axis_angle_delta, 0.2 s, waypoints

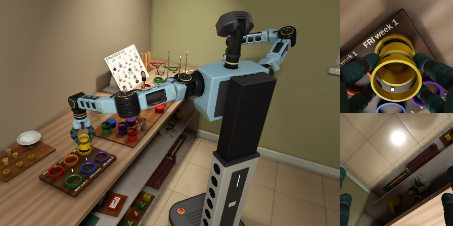R 394 -263 284, 0 0 -100, 0 100 0, 112, tips 19 -66 131, 19 66 131, -19 66 131, -19 -66 131. L 274 667 102, 0 -1 -100, 0 -100 1, 35, tips 19 26 130, 19 -26 131, -19 -26 131, -19 26 131. Base. Camera -860 782 927, 76 -40 -51, -43 -90 6

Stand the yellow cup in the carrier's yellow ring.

right position: 0.0 0.0 0.0; rotation: 0.70 -0.71 0.01 0.1
left position: 0.0 0.1 -0.4; rotation: 0.88 -0.46 0.15 0.4; gripper: 2.1; thumb: 0.0 -1.3 -0.3; index: 0.0 2.0 -0.7; middle: 0.0 2.0 -0.7; ring: 0.0 -2.0 -0.7
base: 0.0 0.0 0.0
